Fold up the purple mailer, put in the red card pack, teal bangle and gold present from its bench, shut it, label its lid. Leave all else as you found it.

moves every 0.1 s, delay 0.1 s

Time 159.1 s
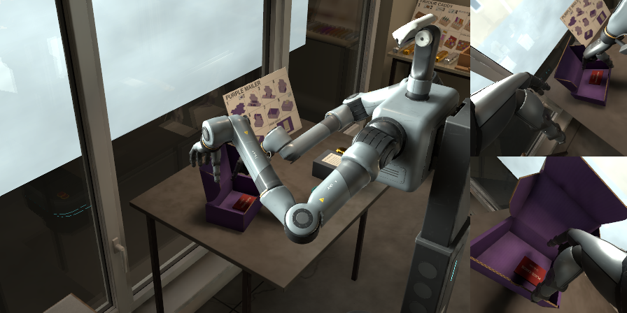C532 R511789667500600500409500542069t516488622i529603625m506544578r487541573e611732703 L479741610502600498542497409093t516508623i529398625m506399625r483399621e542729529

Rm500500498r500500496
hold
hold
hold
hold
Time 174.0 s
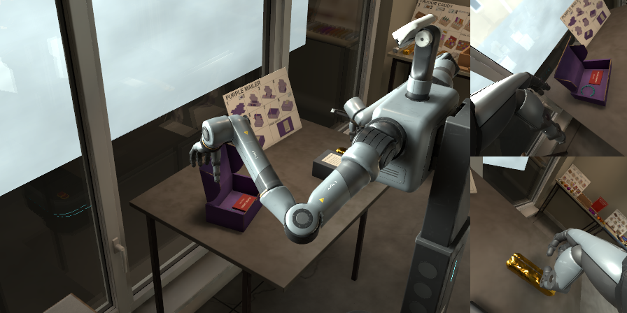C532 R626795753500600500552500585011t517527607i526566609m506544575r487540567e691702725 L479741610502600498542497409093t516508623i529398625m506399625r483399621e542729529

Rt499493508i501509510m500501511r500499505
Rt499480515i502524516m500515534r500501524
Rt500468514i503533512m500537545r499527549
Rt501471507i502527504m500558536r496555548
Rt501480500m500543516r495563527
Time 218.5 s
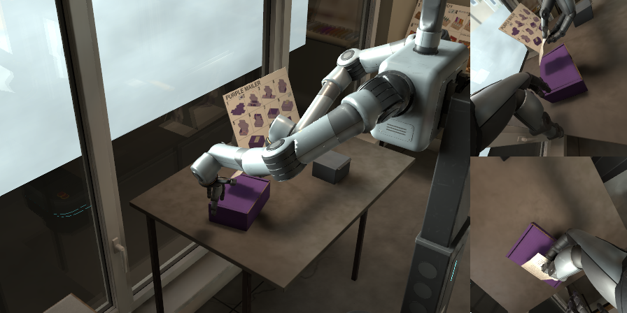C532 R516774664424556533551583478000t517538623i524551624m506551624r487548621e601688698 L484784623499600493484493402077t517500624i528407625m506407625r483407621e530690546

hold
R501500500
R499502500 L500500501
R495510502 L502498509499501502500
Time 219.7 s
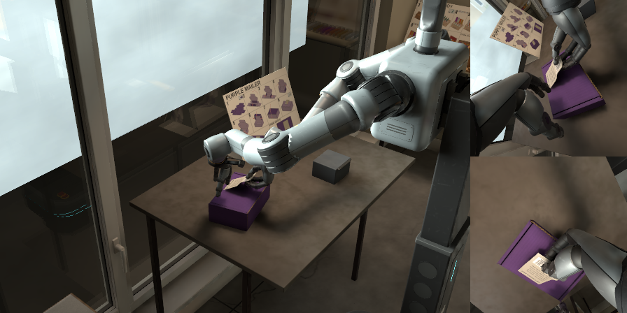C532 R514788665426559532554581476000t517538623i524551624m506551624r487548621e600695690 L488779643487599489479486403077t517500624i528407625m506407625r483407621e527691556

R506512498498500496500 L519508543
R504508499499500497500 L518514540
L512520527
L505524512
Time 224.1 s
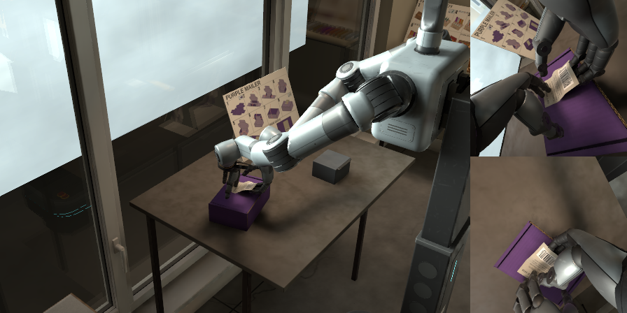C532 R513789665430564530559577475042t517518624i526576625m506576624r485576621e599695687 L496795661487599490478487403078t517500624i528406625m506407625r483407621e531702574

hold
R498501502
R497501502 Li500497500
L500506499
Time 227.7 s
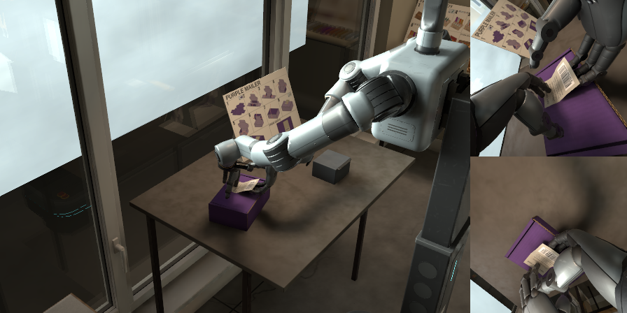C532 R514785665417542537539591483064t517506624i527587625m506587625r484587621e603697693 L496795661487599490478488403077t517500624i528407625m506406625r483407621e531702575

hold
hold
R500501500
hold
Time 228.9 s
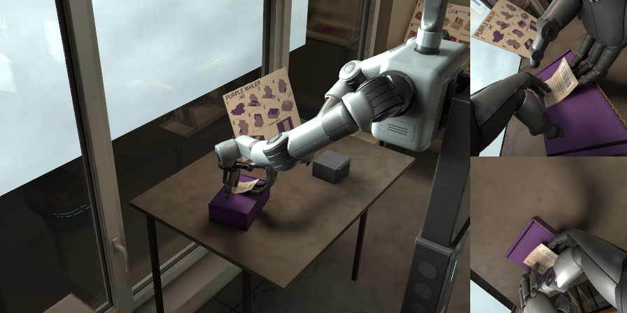C532 R514785665417542537539591483064t517506624i527587625m506587625r484587621e603697693 L496795661487599490478488403077t517500624i528407625m506406625r483407621e531702575

R504501499
R504500499
R504500499
R504501499
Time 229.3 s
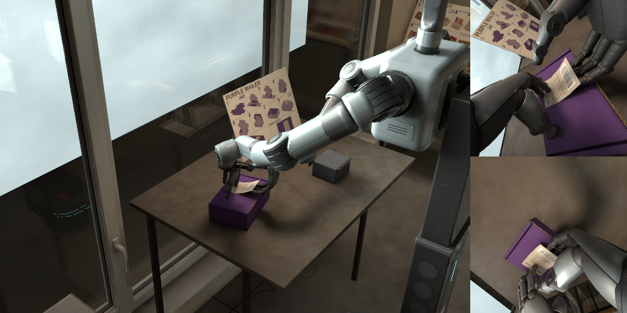C532 R516785664417542537539591483064t517506624i527587625m506587625r484587621e604697694 L496795661487599490478488403078t517500624i528406624m506406625r483407621e531702575

R504501499
R505500498
R505500498
R504501498
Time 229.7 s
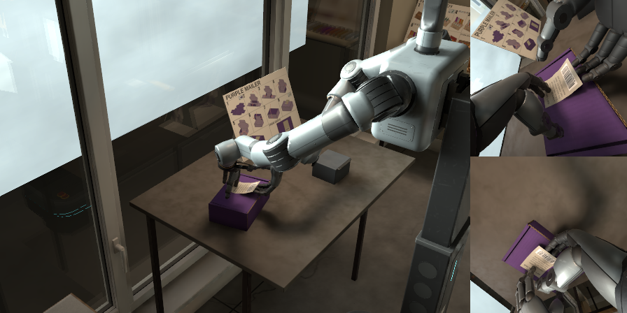C532 R519785663417542537539591483064t517506624i527587625m506587625r484587621e604697695 L496795661487599490478488403078t517500624i528407624m506406625r483407621e531702575

R504501499
R504501499 Li500499501
R503501500
hold
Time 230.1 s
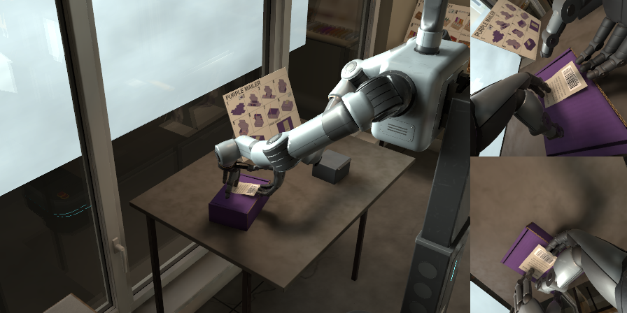C532 R521785662417542537539591483064t517506624i527587625m506587625r484587621e605697696 L496795661487599490478488403077t517500624i528407625m506406625r483407621e531702575

R499501500
hold
Rt500502500i500498500m500498500r500499500 Li500498499
R506500499t500507500i499493500m500493500r501493500
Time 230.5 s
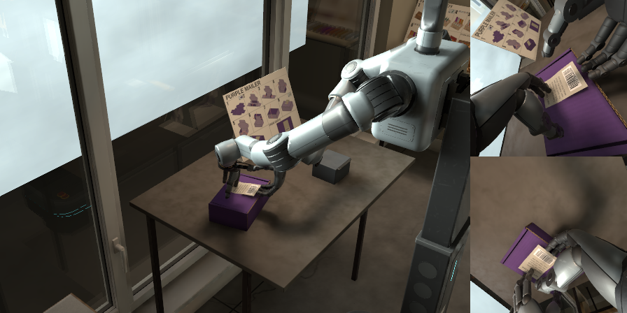C532 R521785662417542537539591483064t517506624i527587625m506587625r484587621e605697696 L496795661487599490478488403077t517500624i528407625m506406625r483407621e531702575

R514499498499501499500t500503500i500497500m500496500r501494500
R516499507497503495500t501514499i499493499m500496499r501494500
R514500520494506490500t500502500i500497500m500497500r500498500
R511501529492508487500t500504500i500495500m500495500r500495500
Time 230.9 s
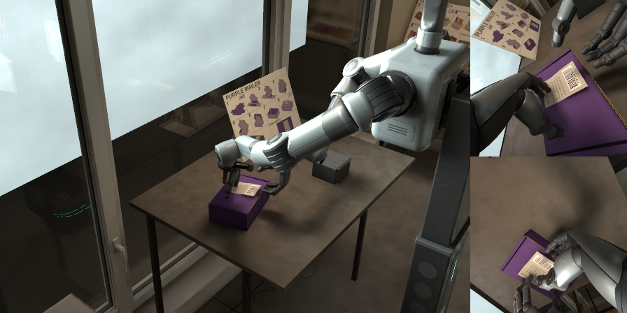C532 R527784663421547538542588479049t517516623i527580624m506582624r484580621e607696699 L496795661487599490478488403078t517500624i528406624m506406625r483407621e531702575

R510501533492509486500t499501500i500497500
R509501534492510486500t500509499i500495500m500499500 L500507498
R508502534492510487500t502524495i499487498m500495499
R501505532493510490500t500501500i500499500m500499500
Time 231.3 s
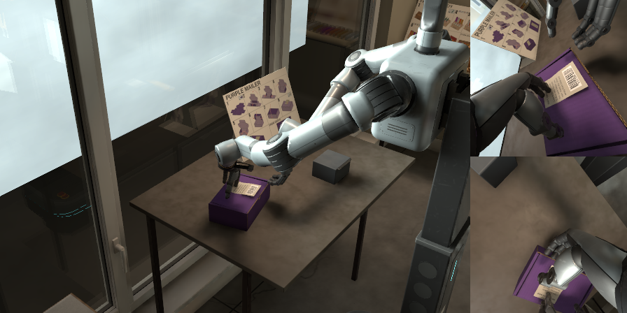C532 R532786677437566541555575463039t517521623i526575624m506578624r485576621e610692706 L496795661487599490478488403077t517500624i528407624m506406625r483407621e531702575

R493508529495510493500t499492501m500499500
R489509524497509495500i501507501
R488509520498508497500t500494501
R491509513499506498500
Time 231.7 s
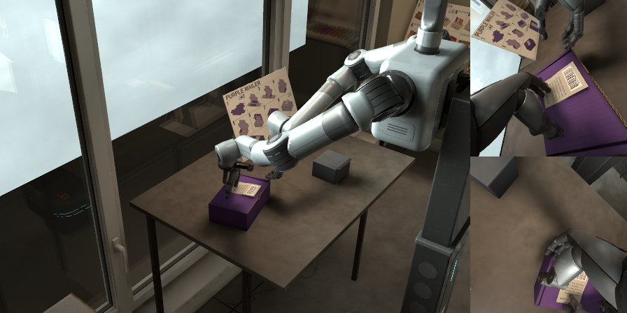C532 R530789688450575544556566450040t516519623i526575624m506576624r485576621e609691705 L496795661487599490478488403077t517500624i528407624m506406625r483407621e531702575

R495510507
R498509503500501500500
R499509501 Li500499501
R499506501
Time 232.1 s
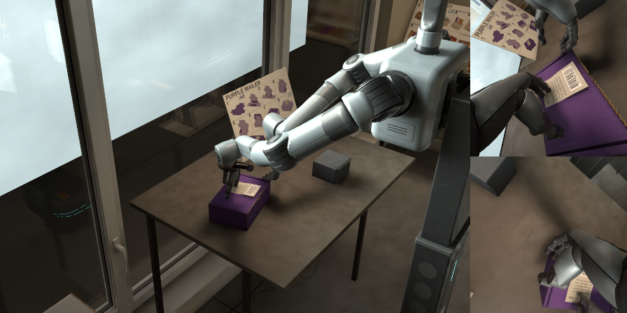C532 R529793691453576545554565447042t517518624i526576624m506576624r485576621e607694701 L496795661487599490478488403078t517500624i528406624m506406625r483407621e531702575

hold
Rr500501500 Li500499500
Rm500502501
Rr500502500
R499504500
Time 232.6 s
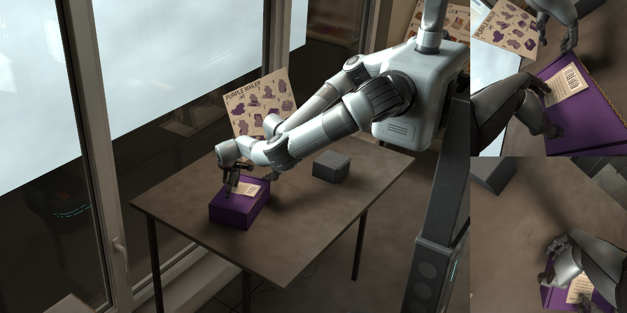C532 R529793691453576545554565447041t517518624i526576624m506575624r485575621e607694701 L496795661487599491478488403077t517500624i528407625m506406625r483407621e531702575

R499505500m500503501 Li500498499
R499506501r500503500
Rm500504501
Rr500504501
Rm500505501r500505501
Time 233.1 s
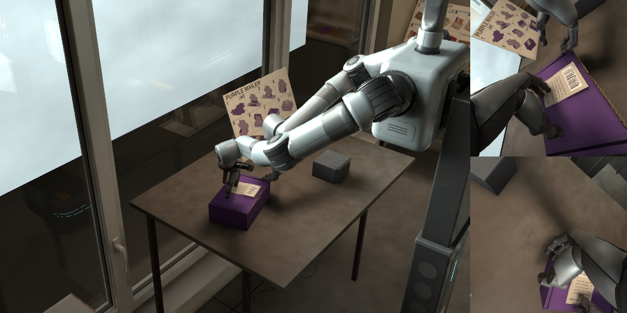C532 R529794691453576545554565447041t517518624i526576624m506574624r485574620e607695701 L496795661487599490479488403078t517500624i528406624m506406625r483407621e532702575

L500508499
Rm500506501r500506501 Li500499500
L500508498
R499507500m500506501 L509507494i500499500
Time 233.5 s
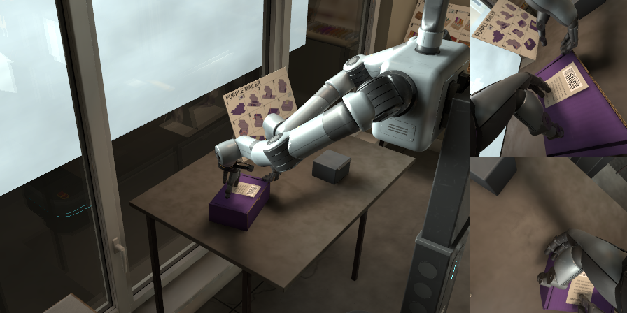C532 R529794691453576545554565447041t517518624i526576624m506574625r485574620e607695701 L496795661487599490479488403078t517500624i528406624m506406625r483407621e532702575

Rr499506502 L520506490
Rm500507500r499507502 L527505487i500501501
L528505486
R499507501r499508502 L527504487
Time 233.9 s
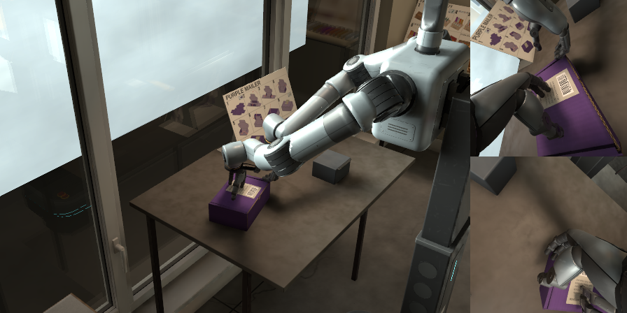C532 R529794691452576544554565447041t517518624i526576624m506574625r485574620e607695701 L503795658486599490479487403078t517500624i528405624m506406625r483407621e532703568

Rm500508501 L527504490i500502500
Rm500509501r499509502 L521504500i500502500
L513505513
Rr499509502 L499505518
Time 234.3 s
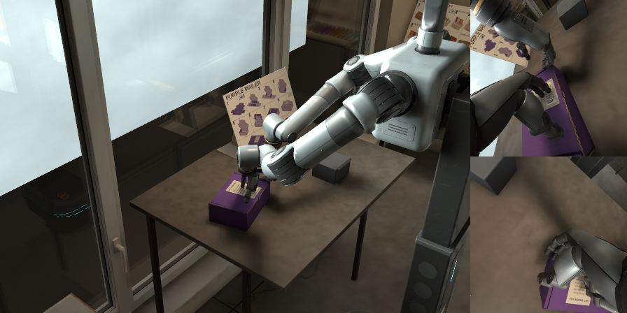C532 R529794691452576544554565447041t517518624i526576624m506574624r485574621e607695701 L514795655486598489479487403077t517500624i528407625m506406625r483407621e534704561

Rr499509502 L484505516
Rm500508501 L473505513i500495499
Rm500508501r499510502 L469505511i500495499
L468505511i500496500
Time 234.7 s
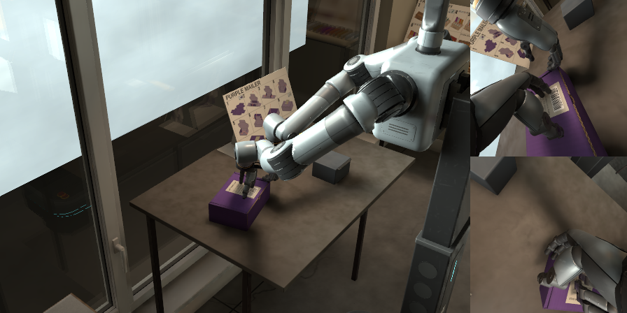C532 R529794691452576544554565447042t517518624i526576624m506575624r485575621e607695701 L510795662487599490478487403076t517500624i528409625m506406625r483407621e533704569

L469505510i500497500
R499507500m500508501r499510501 L471505505
L473506497
Rr499510501 L477505486
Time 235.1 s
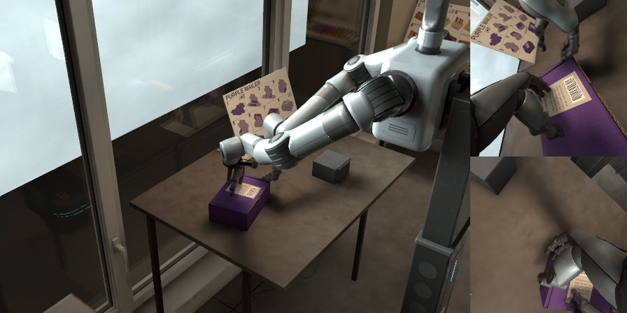C532 R529793691452576544554565447042t517518624i526576624m506576625r485575621e607695701 L499795666487599490478487403079t517500624i528404624m506406625r483407621e532703579

Rr499510501 L482505476i500504501
Rm500507501 L492505473i499506501
Rr499510501 L502505476i499508502
L514505481i499508502
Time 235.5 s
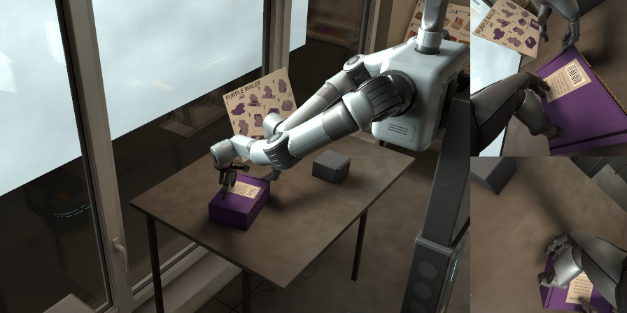C532 R529793691452576544554565447042t517518624i526576624m506577625r485576621e607694701 L493795659487599490478487403080t517500624i528401624m506406625r483407621e531702575

Rm500506501 L522505485i499508501
L527505487
R499506499 L527505487
Rm500505501 L527505487
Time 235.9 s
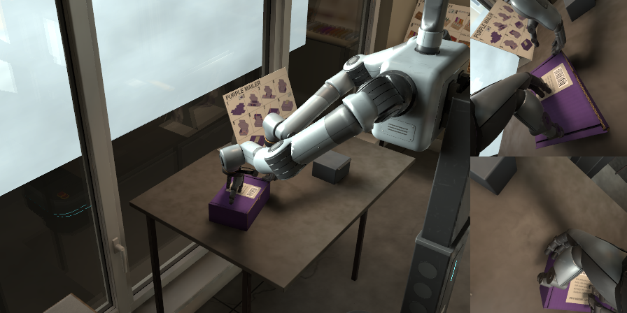C532 R529793691452576544554565447042t517518624i526576624m506577625r485576621e607694701 L501795652486599490479487403076t517500624i528409625m506406625r483407621e532702563

Rr499510501 L527505487
L519504491i500499500
Rm500504500 L508504495i500498500
Li500498500
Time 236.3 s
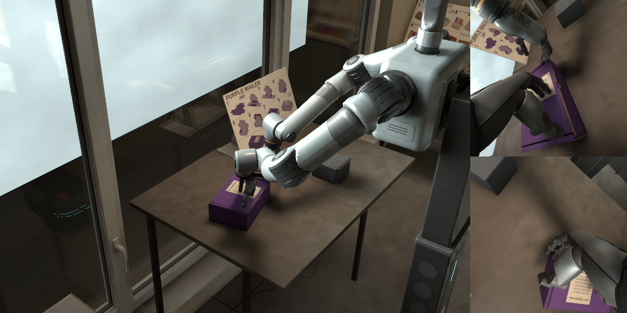C532 R529793691453576544554565447043t517518624i526576624m506577625r485576621e607694701 L511795648486598489479487403076t517500624i527410625m506406625r483407621e535703555

R500507499m500503500 Li500498500
Li500497500
R499506499 L500502500i500496500
R499504499m500503500 L500501500
R499502499 L500499500i500496500
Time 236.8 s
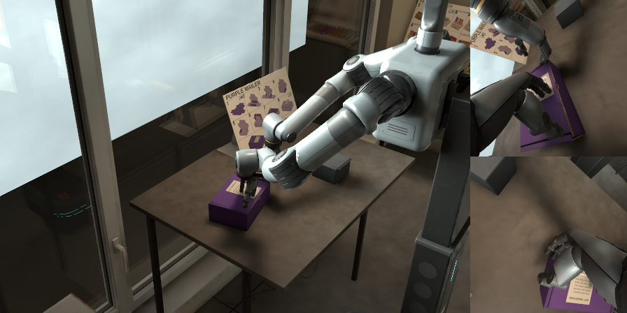C532 R529793691453576545554565447042t517518624i526576624m506577625r485576621e607694701 L512795647486598489479486403077t517500624i528408625m506406625r483407621e535703555

R500501499 L499498500i500497499
R500500499m500501500 L499497500i500499499
R500498498 L499495500i500501500
R502484498m500499500 L499481497
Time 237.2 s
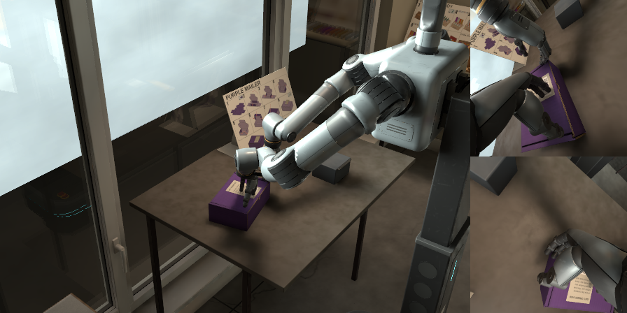C532 R528793691453576545554565447043t517518624i526576624m506579625r485579622e607694701 L512794648487598488479486403078t517500624i528406624m506406625r483407621e534703555

R504468500m500498500r500505500 L498464492
R511461504m500497500r500495500 L496462478
R522465506r501492499 L493471463
R525471507r501492499 L490478453
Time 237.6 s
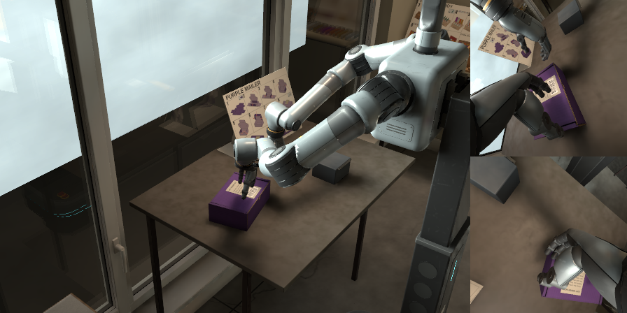C532 R532780692453576545554566448042t517518624i526576624m506576625r484582622e610688709 L510781641486598488479486403078t517500624i528406625m506406625r483407621e533696547

R524476507e520482523 L489480451
R518483506e514485516 L490482456
R511490504 L491485462
R505496502 L493490472
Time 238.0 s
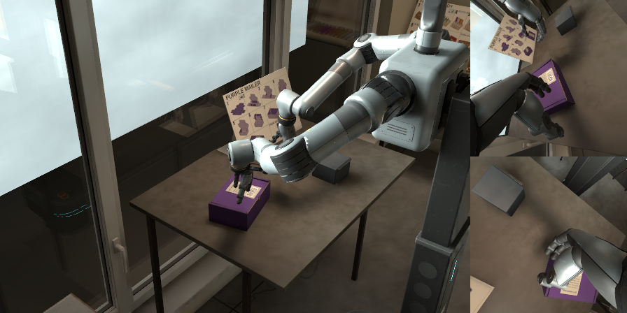C532 R541770695452575545554566448042t517518624i526576624m506576625r485576621e618681719 L506772621486598489479486403078t517500624i528406625m506406625r483407621e534682532

R502499501 L495493483
L498497491
hold
hold
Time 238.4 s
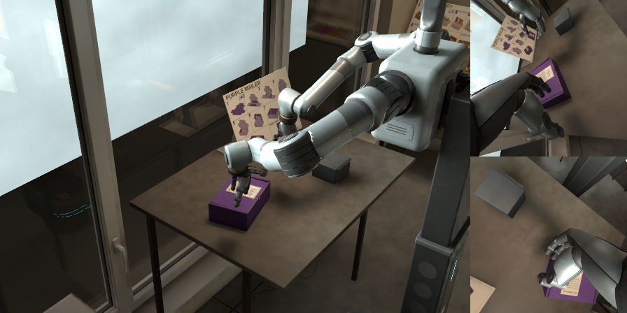C532 R542770695453575545554566448042t517518624i526576624m506576625r485576621e620680720 L504770615487598489479486403078t517500624i528406625m506406625r483407621e535675527

hold
R500500500
hold
R501499500 L499500499
hold
L500500500
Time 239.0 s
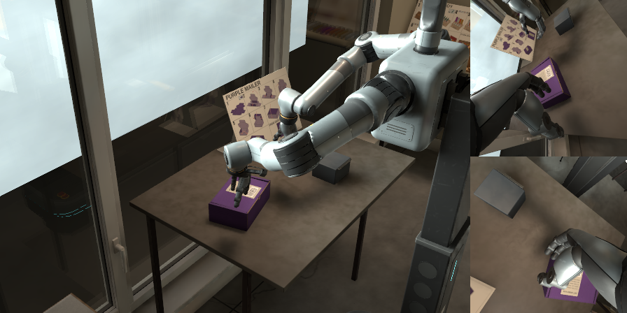C532 R542770695453576545554566448042t517518624i526576624m506576625r485576621e620680720 L504770614487598488479486403078t517500624i528406625m506406625r483407621e535675527

hold
hold
hold
hold
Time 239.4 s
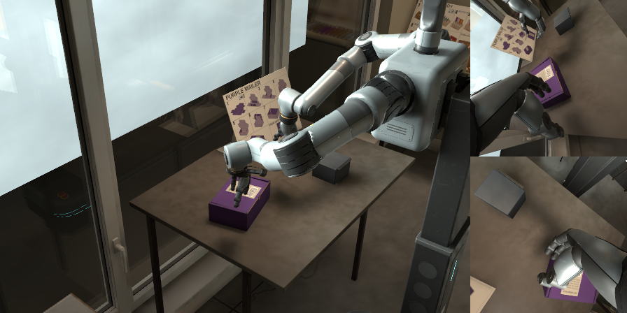C532 R542770695453575545554566448042t517518624i526576624m506576625r485576621e620680720 L504770615487598488479486403078t517500624i528406625m506406625r483407621e535675527

hold
hold
hold
hold
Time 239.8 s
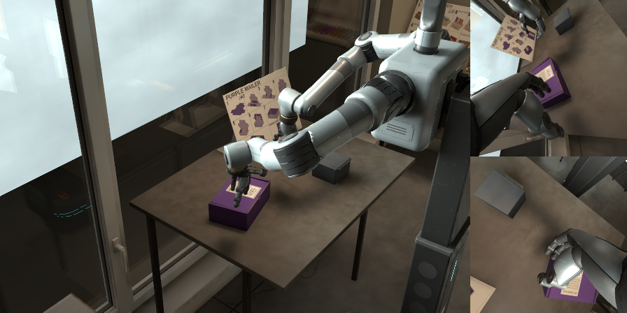C532 R542770695453575546554566448042t517518624i526576624m506576625r485576621e620680720 L504770615487598488479486403078t517500624i528406625m506406625r483407621e535675527

done
